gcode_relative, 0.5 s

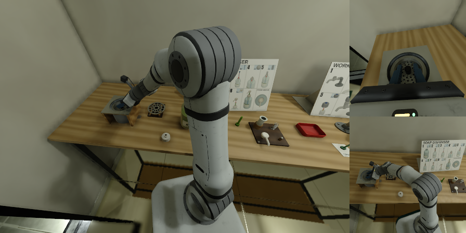R 544 330 99, 29 75 -59, 93 -37 -1, 30. Camera 2 135 524, 67 -13 -73, -20 -98 0

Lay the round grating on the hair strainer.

G91 G1 X6.4 Y-74.4 Z29.8 A-6.3 B2.2 C-4.4 S70.9
